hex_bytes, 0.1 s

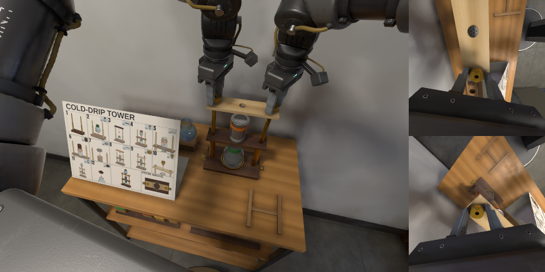R 198 365 428, 0 100 0, -72 0 -70, 38. L 31 365 467, 0 100 0, -52 0 -86, 38. Base. Head 21 49. Camera 692, 0 76 65, 100 0 0

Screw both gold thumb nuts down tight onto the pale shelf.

7FB8057FF80D7F955DA707FC8058078087F9551A71800800800800800
